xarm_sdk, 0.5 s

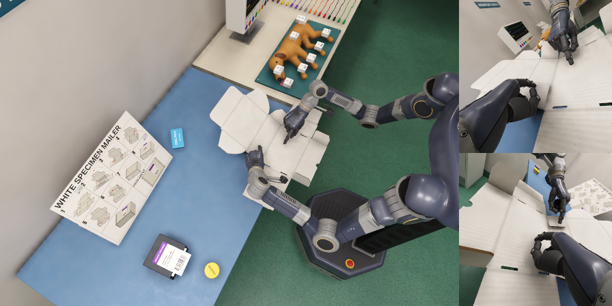R 492 -81 806, 2 7 -100, 35 94 7, 0, tips 33 78 95, 29 109 122, 5 40 64, -10 38 58, -22 37 55. L 574 135 815, 18 -33 -93, -45 81 -38, 0, tips 33 -78 95, 29 -112 121, 6 -40 64, -10 -38 59, -22 -38 55. Base. Camera 407 691 1923, 23 -42 -88, -88 -48 0
right.set_servo_cartesian([492.5, -80.7, 806.2, 176.1, -0.2, 159.7])
right.set_gripper_position(0)
right.move_thumb(32.8, 77.6, 94.6)
right.move_index(28.7, 109.3, 121.6)
right.move_middle(5.2, 40.0, 64.1)
right.move_ring(-10.2, 37.6, 58.4)
right.move_little(-22.0, 37.3, 54.9)
left.set_servo_cartesian([574.2, 134.6, 815.1, -157.8, -0.1, -150.9])
left.set_gripper_position(0)
left.move_thumb(32.7, -77.9, 94.7)
left.move_index(29.5, -112.1, 120.8)
left.move_middle(5.6, -40.3, 63.6)
left.move_ring(-10.0, -38.0, 58.9)
left.move_little(-22.1, -37.7, 54.7)
base.move(0.0, 0.0, 0.0)

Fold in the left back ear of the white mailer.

right.set_servo_cartesian([491.5, -83.9, 796.9, 178.9, -0.2, 159.8])
right.move_thumb(32.9, 77.3, 94.4)
right.move_index(26.4, 92.2, 125.9)
right.move_middle(5.2, 40.0, 64.0)
right.move_ring(-10.2, 38.2, 58.7)
right.move_little(-21.7, 37.3, 54.9)
left.set_servo_cartesian([548.5, 202.9, 850.9, -146.9, -0.3, -152.9])
left.move_thumb(32.5, -77.4, 95.1)
left.move_index(28.2, -109.8, 120.7)
left.move_middle(5.6, -40.4, 63.6)
left.move_ring(-10.0, -38.1, 58.8)
left.move_little(-21.9, -37.8, 54.6)
